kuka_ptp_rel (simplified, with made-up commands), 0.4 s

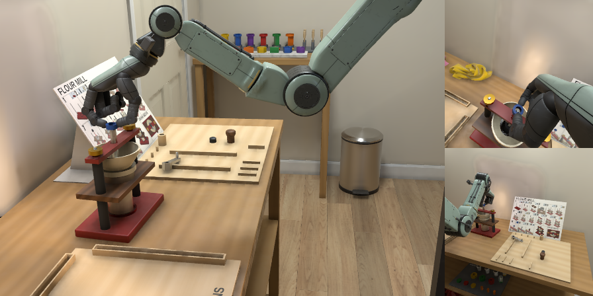R joints -50 33 91 8 -87 16, 471 566 222, -21 19 -96, 75 66 -3, 9, tips 22 36 129, 24 74 131, 8 54 77, -13 52 68. Torso joints 741. Base. Camera -524 1048 582, 73 -58 -36, -63 -77 -3

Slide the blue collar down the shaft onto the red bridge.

PTP_REL {A1 -0.01, A2 -0.52, A3 -0.40, A4 0.00, A5 0.92, A6 -0.12}
GRIP(0.0)
